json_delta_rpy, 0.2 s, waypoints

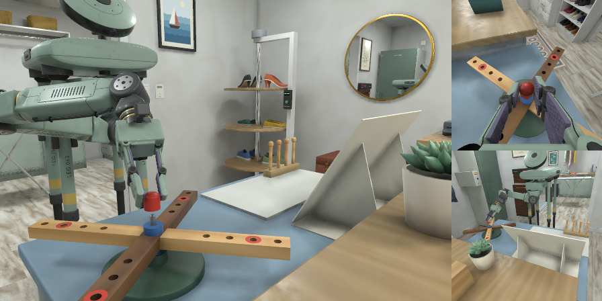R 787 -162 149, 71 -20 -67, -28 -96 0, 27. Base. Camera 1254 -393 315, -74 64 -19, 65 76 0

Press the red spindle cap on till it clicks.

{"arm": {"position": {"x": -0.6, "y": 0.8, "z": 0.0}, "grip": 0.00}, "base": {"forward": 0.0, "left": 0.1, "turn_left": 0.0}}
